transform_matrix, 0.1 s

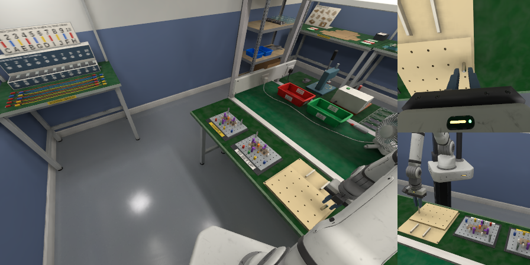R 430 -281 829, -1 1 -100, -65 -76 0, 21. Base. Camera 0 175 1551, 66 22 -72, 31 -95 0
matrix: 0.757 -0.653 -0.007 0.430 -0.653 -0.757 0.007 -0.281 -0.010 -0.001 -1.000 0.829; gripper: 0.021
base: 0.000 0.000 0.000

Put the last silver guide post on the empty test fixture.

matrix: 0.757 -0.653 -0.006 0.430 -0.653 -0.757 0.007 -0.280 -0.009 -0.001 -1.000 0.817
